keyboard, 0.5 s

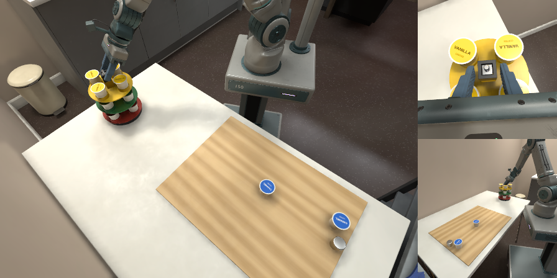R -386 538 637, -55 77 -32, -51 0 86, 40. Base. Camera 743, -2 84 54, 100 3 0

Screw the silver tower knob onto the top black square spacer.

> d26 r43 w14
